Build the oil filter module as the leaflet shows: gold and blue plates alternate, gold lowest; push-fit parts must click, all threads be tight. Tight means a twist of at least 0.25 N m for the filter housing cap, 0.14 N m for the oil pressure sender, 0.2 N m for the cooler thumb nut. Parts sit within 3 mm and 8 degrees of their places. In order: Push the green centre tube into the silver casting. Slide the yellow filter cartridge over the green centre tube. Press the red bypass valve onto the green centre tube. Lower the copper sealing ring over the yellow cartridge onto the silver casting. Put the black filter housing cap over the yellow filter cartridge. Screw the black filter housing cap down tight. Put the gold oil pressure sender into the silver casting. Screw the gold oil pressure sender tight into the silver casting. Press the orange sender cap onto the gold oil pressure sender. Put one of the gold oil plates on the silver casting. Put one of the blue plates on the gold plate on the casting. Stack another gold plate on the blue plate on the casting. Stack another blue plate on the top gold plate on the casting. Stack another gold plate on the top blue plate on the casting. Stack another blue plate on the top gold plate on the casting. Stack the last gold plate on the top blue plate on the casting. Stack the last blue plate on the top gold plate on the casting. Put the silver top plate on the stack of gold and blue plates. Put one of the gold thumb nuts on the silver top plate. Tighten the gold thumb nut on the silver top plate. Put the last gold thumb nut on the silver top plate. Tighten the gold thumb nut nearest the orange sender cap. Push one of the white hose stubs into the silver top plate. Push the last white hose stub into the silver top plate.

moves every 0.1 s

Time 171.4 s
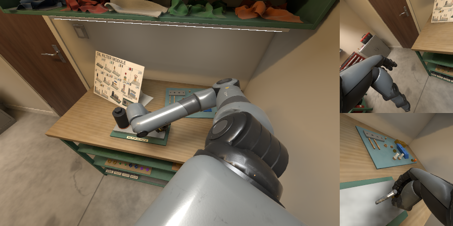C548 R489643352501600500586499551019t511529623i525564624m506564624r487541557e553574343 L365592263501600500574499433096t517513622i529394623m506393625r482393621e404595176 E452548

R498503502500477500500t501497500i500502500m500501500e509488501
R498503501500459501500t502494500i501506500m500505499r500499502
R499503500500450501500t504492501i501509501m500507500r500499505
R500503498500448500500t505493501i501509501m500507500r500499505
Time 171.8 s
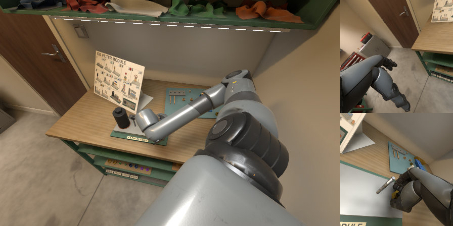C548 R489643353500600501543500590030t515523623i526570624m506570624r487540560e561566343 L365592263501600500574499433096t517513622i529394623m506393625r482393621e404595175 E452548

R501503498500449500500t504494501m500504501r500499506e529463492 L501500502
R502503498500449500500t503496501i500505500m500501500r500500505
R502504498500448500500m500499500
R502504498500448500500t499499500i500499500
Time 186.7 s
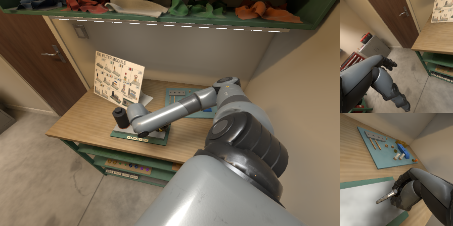C548 R489643353499600501585500552019t515529622i525563624m506565624r486543556e554573344 L365592263501600500574499433096t517513622i529394623m506393625r482393621e404595176 E452548

R500504500500459499500t500498500i500503500m500502500
R501504498500450499500t500493500i501506500m500506500r500499502
R503504497500448500500t499492501i501506501m500507500r500499505
R503504497500448500500t499491501i500505501m500507500r500498506e531463491
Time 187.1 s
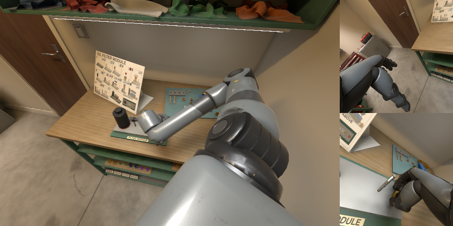C548 R489643353500600501534499594028t518525622i525568624m506571624r487542558e564563342 L365592263501600500574499433096t517513622i529394623m506393625r482393621e404595176 E452548

R503504497500448500500t498493502i500505501m500504501r500498506e528459489
R502504498500448500500m500499501r500499505
R502505498500449500500t498497501m500499500r500500504
R504505498500449499500t499502500i500498500
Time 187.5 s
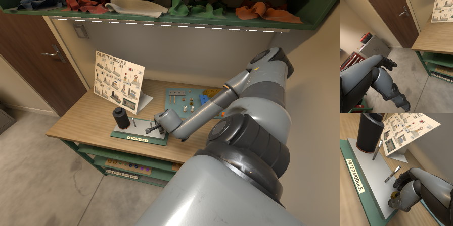C548 R489643352499600501459499591034t518522624i526573625m506573625r487540565e575545337 L365592263501600500574499433096t517513622i529394623m506393625r482393621e404595176 E452548

R506505499500452499500t498499500i500499500m500498500
R505505500500469500500i500499500
R504505501t497496500
Rt496496501
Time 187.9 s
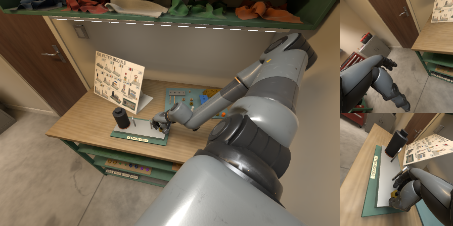C548 R490643351500600500423499563031t519525623i526572625m506572625r487540566e577537333 L365592263501600500574499433096t517513622i529394623m506393625r482393621e404595176 E452548

Rt496495501i500499500
Rt497498501i500497500m500497500
R502505501500501500500t499505500i499492500m500492500
R502505502500502500500t499504500i499494500m500495500
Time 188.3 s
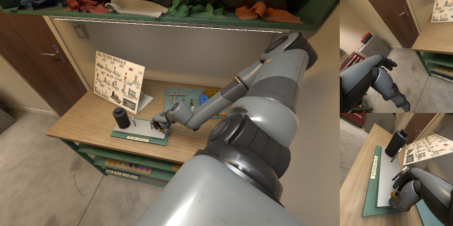C548 R490643351500600500423500564027t518525623i526569625m506568625r487540566e578537334 L365592263501600500574499433096t517513622i529394623m506393625r482393621e404595176 E452548

R502505502500503500500t500515496i499493498m500494497r500500499
R501505502500504500500t502530489i499487495m500487494r500500497
R500505501500504500500t504538482i499482493m500482491
R500504502501507500500t505536483m500483492r500500497
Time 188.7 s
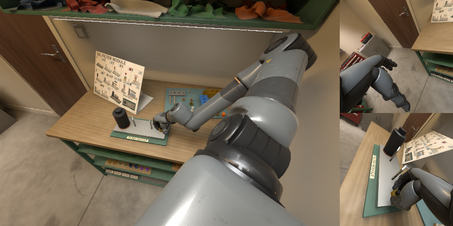C548 R490643351500600500426500567017t517531622i525564624m506565623r487540564e577538334 L365592263501600500574499433096t517513622i529394623m506393625r482393621e404595176 E452548

R500504503501523500500i499482493m500482492r500500497
R499504503500541500500r500500497
R499504504500550500500r500500497
R500504504500552499500e477542517 L499501502
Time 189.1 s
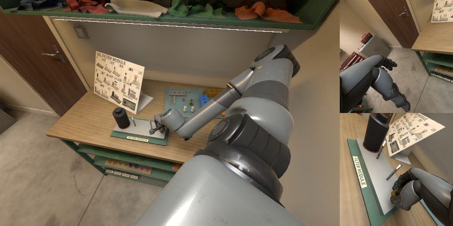C548 R490643352499600500468500595016t517532622i525563623m506565623r487540560e574547338 L365592263501600500574500433096t517513622i529394623m506393625r482393621e404595176 E452548

R500504504500551499500i499484494m500482492r500501497
R500504504500551499500
R501504504500552499500
R501504504501552498500t505536483i499486495r500501499e467536508
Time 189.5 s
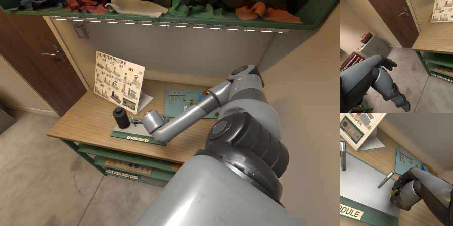C548 R489643352499600500541501591015t516531622i525561623m506565623r487541558e563564343 L365592263501600500574499433096t517513622i529394623m506393625r482393621e404595176 E452548

R502504503500552498500 L501500502
R503504503500548499500
R503504501500530499500t511536483i499488496m500480491r500501499 L501500502
R503504500500512499500
